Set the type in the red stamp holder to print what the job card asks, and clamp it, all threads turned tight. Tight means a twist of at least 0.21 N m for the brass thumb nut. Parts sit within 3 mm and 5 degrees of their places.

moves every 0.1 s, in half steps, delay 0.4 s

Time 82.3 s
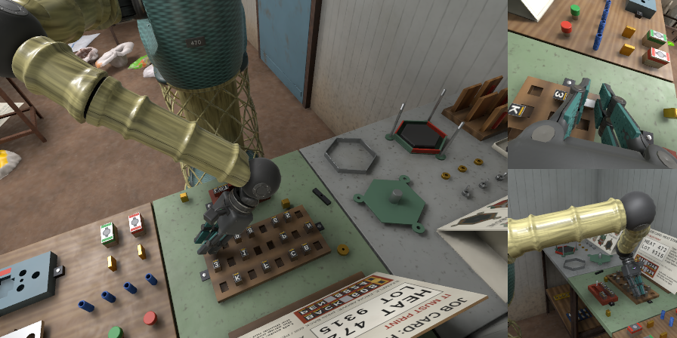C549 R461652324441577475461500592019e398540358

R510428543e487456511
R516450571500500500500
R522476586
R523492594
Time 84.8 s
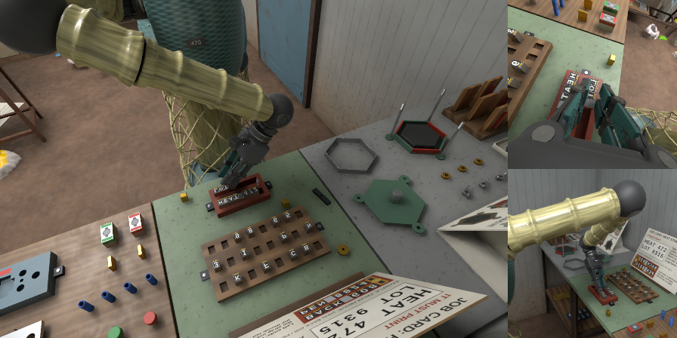C549 R472647371441577475461501592019e411533361

R498504500
hold
hold
R500502500500500500511
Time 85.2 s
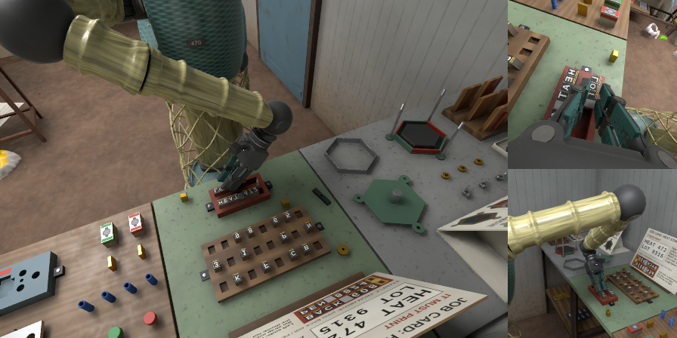C549 R471652371441577475461500592019e412536361

hold
hold
hold
R500490500
R500470500
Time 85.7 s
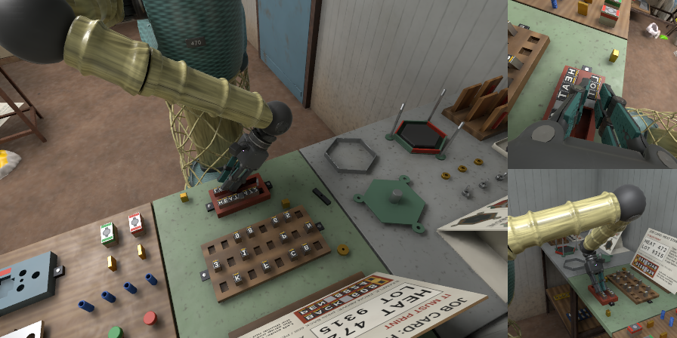C549 R471652371441577474461501592026e412536361

R501460490
R505464467502500498500e476484498
R509478439502502496500e469496495
R512490413501500494500
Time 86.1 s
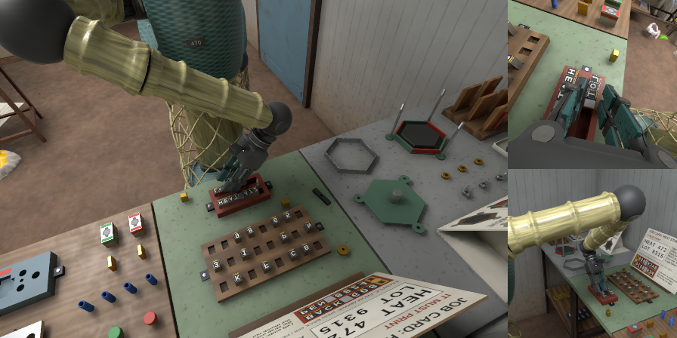C549 R471652371441577474461501592031e412536361

R515496398503500494500
R517498394503500494500
R517504400501500494500
R516508406501498494500
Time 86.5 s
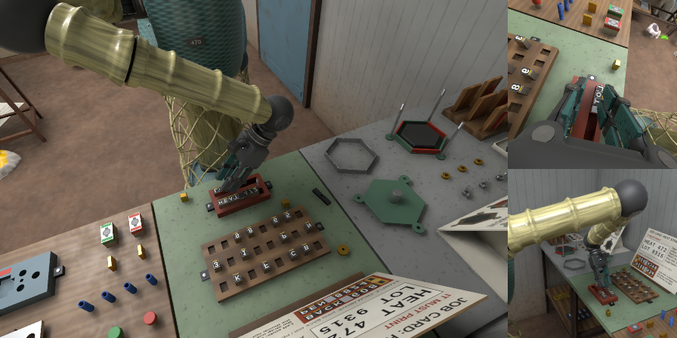C549 R472644364442578475461501592030e407532361

R512510429499498494500
R507512461
R503512486500498498500
R502506498500498498500
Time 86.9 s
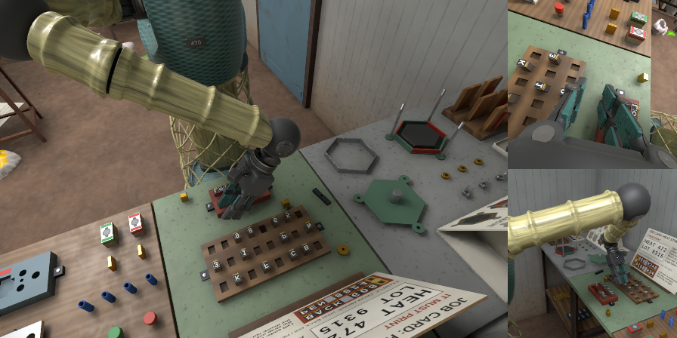C549 R476644342446581478462500592030e405535359

hold
hold
hold
R502500500
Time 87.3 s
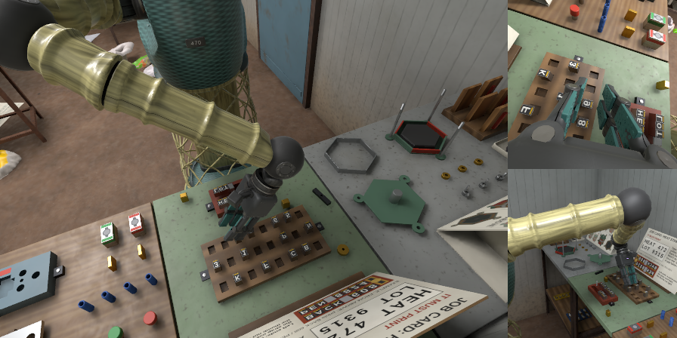C549 R477646331448583478461500592030e405538359

hold
hold
hold
R500514500
